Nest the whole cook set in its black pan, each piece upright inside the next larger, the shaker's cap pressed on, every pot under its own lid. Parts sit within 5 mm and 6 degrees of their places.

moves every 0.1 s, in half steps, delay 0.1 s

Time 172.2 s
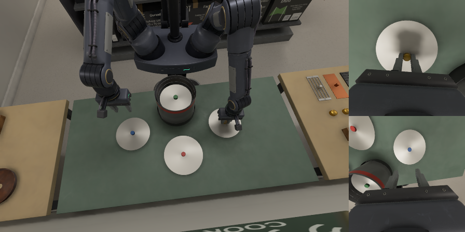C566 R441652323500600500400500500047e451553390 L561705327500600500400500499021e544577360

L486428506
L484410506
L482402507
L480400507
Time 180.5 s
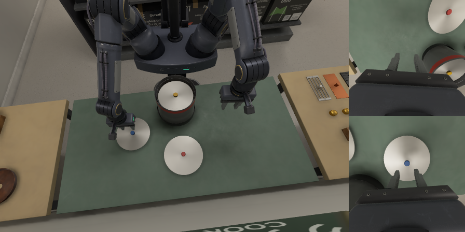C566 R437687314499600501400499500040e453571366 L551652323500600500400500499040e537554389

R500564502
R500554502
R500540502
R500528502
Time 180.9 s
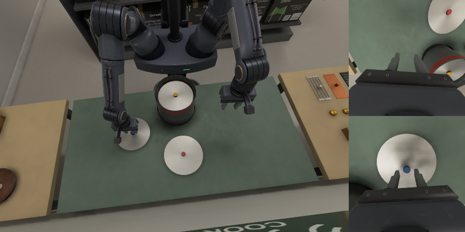C566 R437701314499600501400499500040e452579359 L551652323500600500400500499040e537554389

R500514502
hold
hold
R500498502498500500460
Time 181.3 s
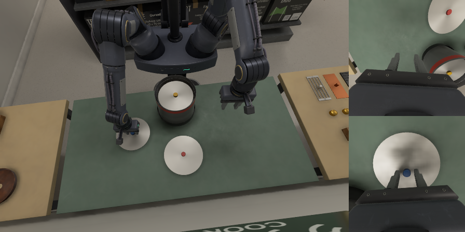C566 R437705315499600500400499500040e452582357 L551652323500600500400500499040e537554389

hold
hold
hold
R500498502
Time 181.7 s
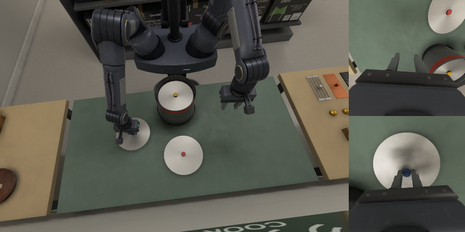C566 R437705315499600500400499500021e452582357 L551652323500600500400500499040e537554389

hold
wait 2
R500476502
R502450502e511472522
R506424504e515456536
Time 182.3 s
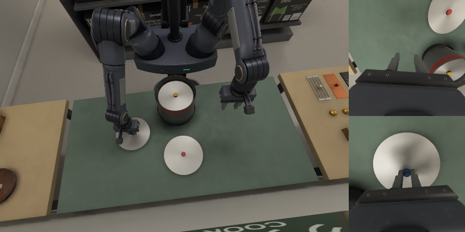C566 R437702315499600500400499500020e452578360 L551652323500600500400500499040e537554389

R510410508
R516400510
R520400513
R524398515
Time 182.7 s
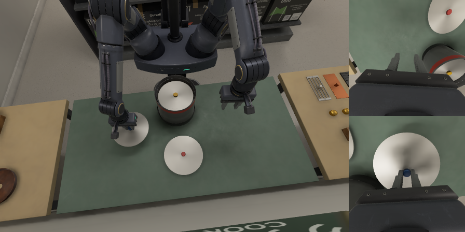C566 R439685316500600499400500500020e454569368 L551652323500600500400500499040e537554389

R530398517
R537402521
R543410525e516466560
R555420532
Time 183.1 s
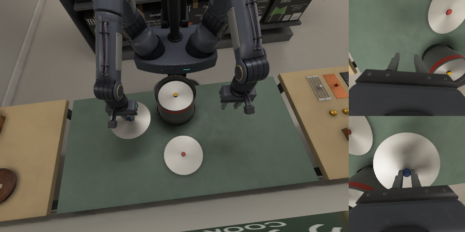C566 R446663319499600499400499500020e456558382 L551652323500600500400500499040e537554389

R569434538
R579458546
R587480550
R587500550
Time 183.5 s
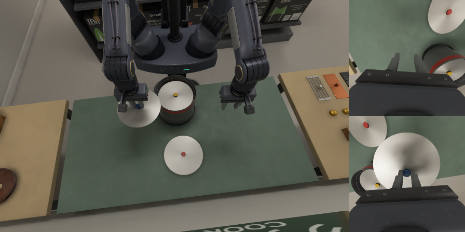C566 R463649328499600499400499500020e461551398 L551652323500600500400500499040e537554389

R587512550
R577516544
R565516538e536504517
R549512529
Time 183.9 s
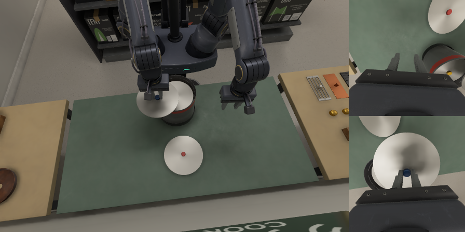C566 R479651337499600500400499500020e466551403 L551652323500600500400500499040e537554389

R535508521
R518502513
R506500506
hold
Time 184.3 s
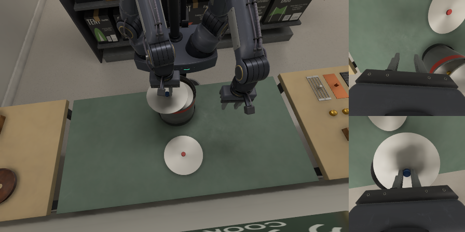C566 R487653342499600500400499500020e471551405 L551652323500600500400500499040e537554389

hold
hold
hold
R519504523
R537510543
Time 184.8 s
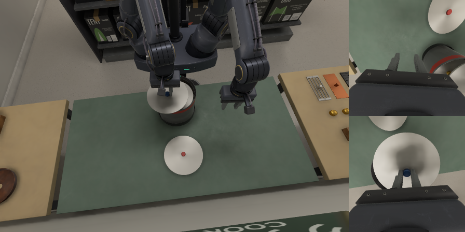C566 R489654343500600500400500500020e471551406 L551652323500600500400500499040e537554389

R539512547
R531512537
R517512520502500498500
R504512508 L498500500
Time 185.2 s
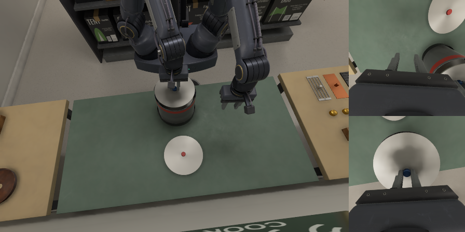C566 R496657351500600500400500500020e474551410 L551652323500600500400500499040e537554389

R498512502
R498512502
R498512502
R498512502
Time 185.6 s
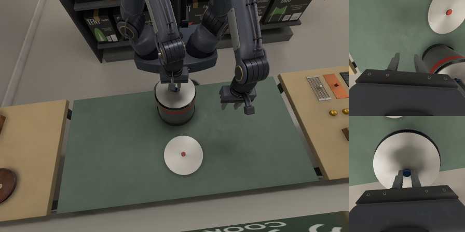C566 R496659351500600500400500500020e475552408 L551652322500600500400500499040e536554389

R498516502
R500520502
R500522502
R500520502
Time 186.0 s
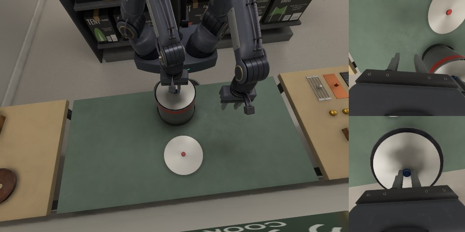C566 R496663351500600501400500500020e476553407 L551652323500600500400500499040e536554389

R498512502
hold
hold
R498500502498500500520
hold
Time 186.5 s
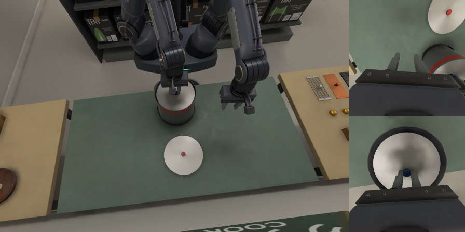C566 R496666351500600501400500500020e478554405 L551652323500600500400500499040e537554389

hold
hold
hold
hold
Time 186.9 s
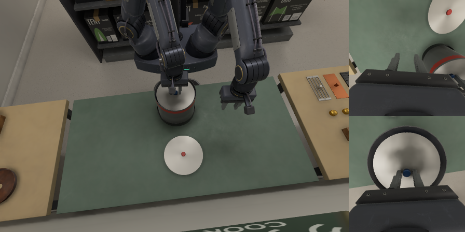C566 R496666351500600500400500500040e478554405 L551652323500600500400500499040e536554389

R500498502
hold
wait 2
R496472504 L480510487
R486446506 L459524471
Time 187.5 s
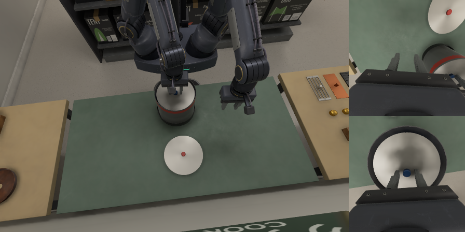C566 R496665351500600500400500500040e476553407 L551652322500600500400500499040e536555388

R460436515e453474539 L441534458e457534455
R435442526 L431540448e451544451
R417462534 L424544444e453550449
R405482539 L424544444498500500500
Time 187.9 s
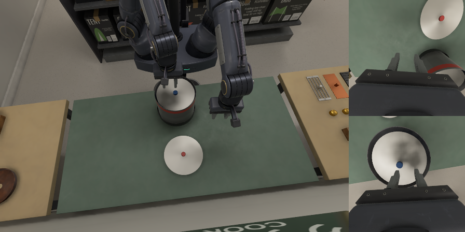C566 R488653354500600500400500500040e467548414 L539659313500600500400500500040e528561380

R399492543 L422546442
R401498541 L424544442
R399500541 L424544442
R405500539e393506531 L428544444
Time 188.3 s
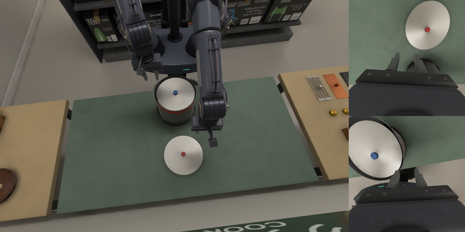C566 R467651362501600500400501500040e447545422 L523669300501600500400501500040e519574370

R423500534e399512525 L443536456
R443500526e390524513 L459524467
R455500523502500502500e358548498 L467518475
R457500521e360560496 L467520475
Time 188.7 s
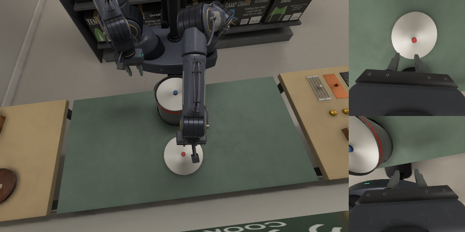C566 R450652369501600500400501500040e422548427 L510677290501600500400501500040e514586362

R454498517500502502500 L469520475
R470498513 L482512485
hold
L502498502
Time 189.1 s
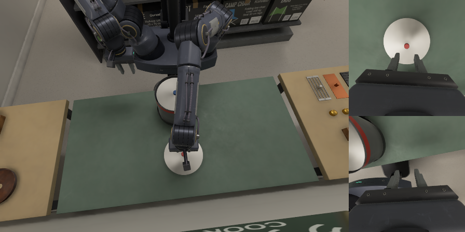C566 R441652372501600501400500500040e398559428 L503682285500600500400500500040e512594358

L502498502
hold
L502514502
L506536502
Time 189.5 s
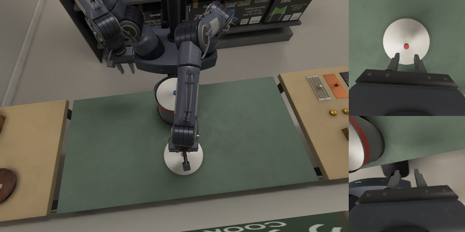C566 R441652372500600501400500500040e399559428 L503682285500600500400500500040e512594358

L506558502
L504570502
L500566502
L500558502
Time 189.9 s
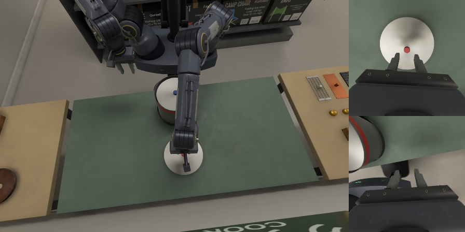C566 R441652372500600501400500500040e399559428 L504693285500600500400500500040e511600356

L502546502e496534490
L502534502e496526494
L502516502e498514496
hold
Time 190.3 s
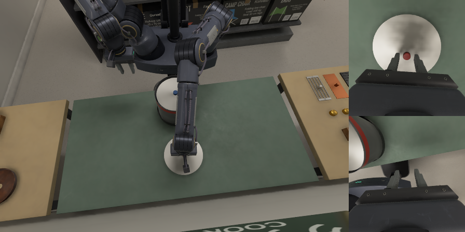C566 R441652372500600501400500500040e398559428 L504704285500600500400500499040e511607354

L502498500
hold
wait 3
L504498502
hold
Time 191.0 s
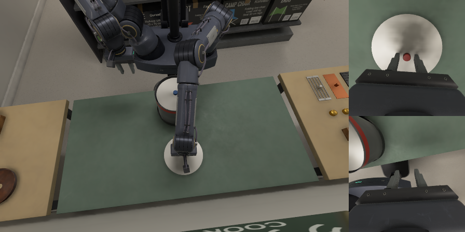C566 R441652372500600501400500500040e399559428 L504705285500600500400500500040e511608353

hold
hold
L502498502500502500460
hold
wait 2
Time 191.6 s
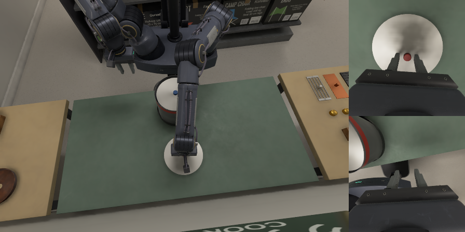C566 R441652372500600501400500500040e399559428 L504705285500600500400500500040e511608353

hold
hold
hold
hold
L500476502
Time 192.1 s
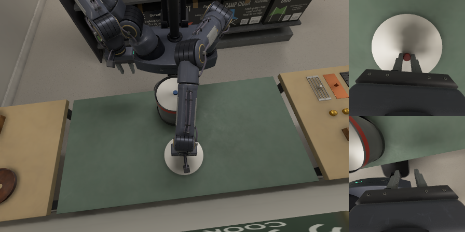C566 R441652372500600501400500500040e399559428 L504705285500600500400500500021e511607353

L500450502
L500422504
L502408506
L500400508
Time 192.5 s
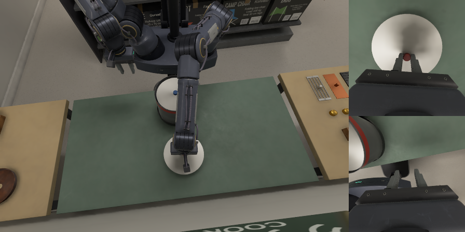C566 R441652372500600501400500500040e399559428 L504695285500600500400500500021e511601355

L500396510
L500396516e501448530
L499396524e499446534
L497402534e501442540
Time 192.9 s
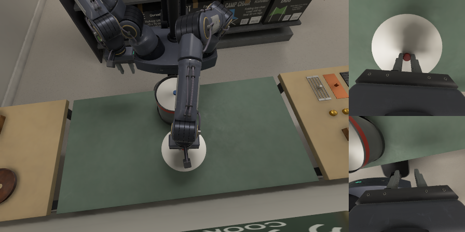C566 R441652372500600501400500500040e399559428 L504670288500600500400500500021e512585364

L495406546e501438548
L494420562e498436560
L490434578
L489462592
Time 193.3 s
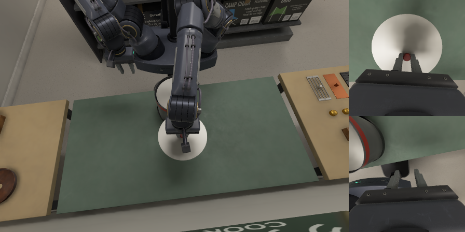C566 R441652372500600501400500500040e399559428 L502651299500600499400500500021e512570377

L487484600
L489502602
L489512600
L491516590e498472562
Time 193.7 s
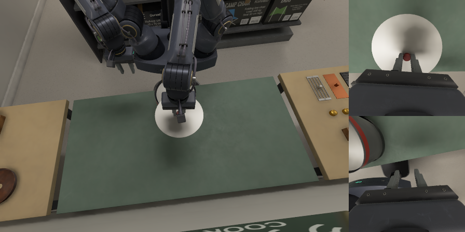C566 R441652372500600501400500500040e399559428 L499649321500600499400500500021e513559394

L492516574e495482550
L494512556
L495508542
L499504524
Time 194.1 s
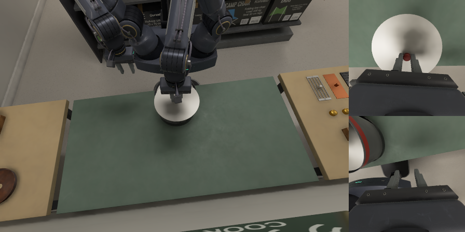C566 R441652372500600501400500500040e399559428 L497652336500600500400500500021e512555403

hold
hold
L499502530500500502500
L496506558
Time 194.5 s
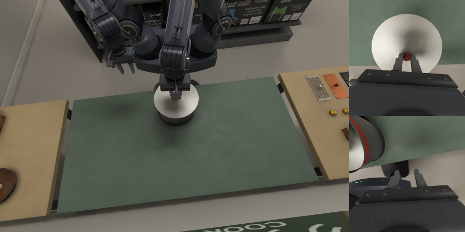C566 R441652372500600501400500500040e399559428 L497653337500600500400500500021e513555404

L496506562
L497506548
L499508528
L500508510
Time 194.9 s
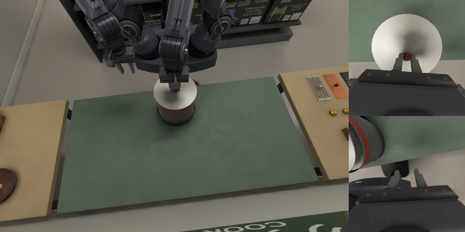C566 R441652373500600501400500500040e399559428 L496655349500600500400500500021e515552412

L502508502
L502508500
L502508502
L502508502
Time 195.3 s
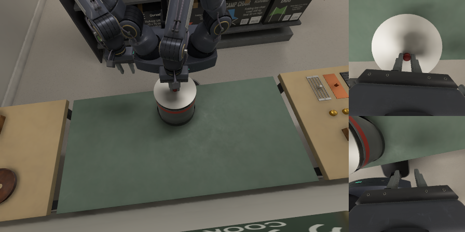C566 R441652372500600501400500500040e399559428 L495657350500600500400500500021e514553411

L502506502
L502508502
L502512502
L502516502
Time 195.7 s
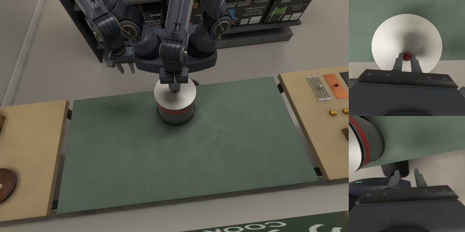C566 R441652372500600501400500500040e399559428 L496659350500600500400500500021e514553410

hold
hold
L502500502
hold
L502500502500500500519
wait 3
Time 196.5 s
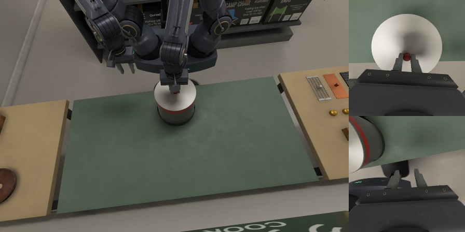C566 R441652373500600501400500500040e399559428 L496661350500600500400500500021e513554409

hold
hold
hold
hold
L504474502e504494514
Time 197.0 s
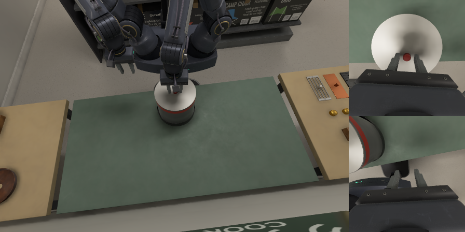C566 R441652372500600501400500500040e399559428 L496661350500600500400500500040e513554409

L512450502e519486525
L536438503e541478527
L564442504e557476524
L584456504e563478518
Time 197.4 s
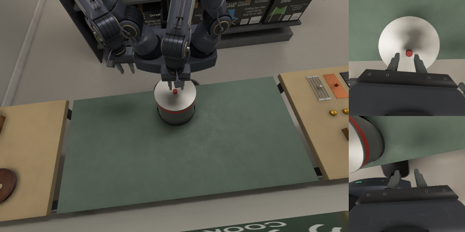C566 R441652372500600501400500500040e399559428 L499652350500600500400500500040e517551413

L594470501e562480512
L598478501e560484510
L596482503
L588484504
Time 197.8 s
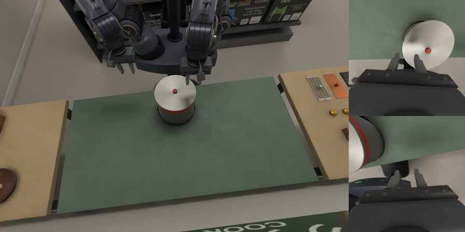C566 R441652372500600501400500500040e399559428 L518645349499600500400499500040e531547416

L574486502
L560490502
L544492503
L524494501
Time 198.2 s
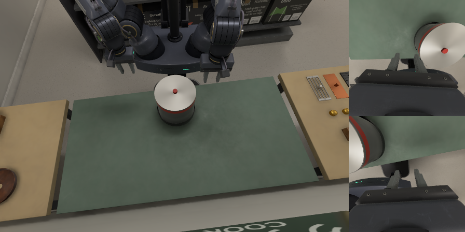C566 R441652372500600501400500500040e399559428 L535642350499600500400499500040e543545418

hold
hold
hold
hold
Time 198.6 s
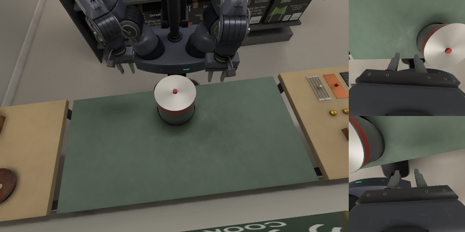C566 R441652372500600501400500500040e399559428 L538641350500600500400500500040e545545418

hold
L500500502
hold
hold
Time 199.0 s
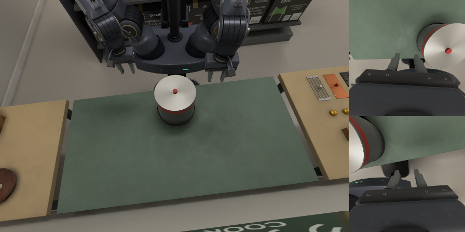C566 R441652372500600501400500500040e399559428 L538641350500600500400500500040e544545418

hold
hold
hold
hold
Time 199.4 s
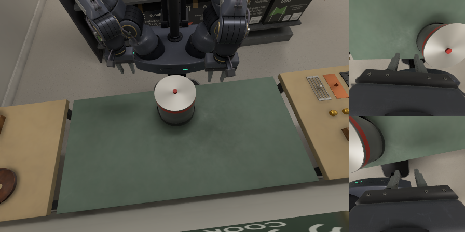C566 R441652372500600501400500500040e399559428 L538641350500600500400500500040e544545418

done
